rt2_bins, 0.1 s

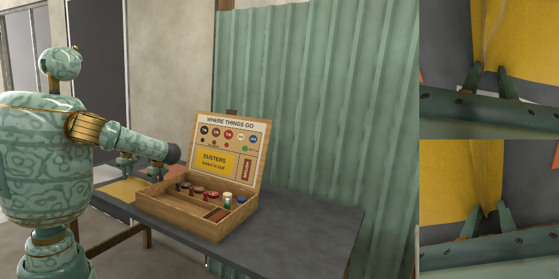R 492 -109 14, 0 0 -100, 100 1 0, 29. L 482 129 14, 1 0 -100, -100 -2 -1, 29. Base. Camera -423 -1101 599, 78 58 -23, 60 -80 4

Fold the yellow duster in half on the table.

0 127 128 128 128 128 128 199 127 128 128 128 128 128 199 128 128 128
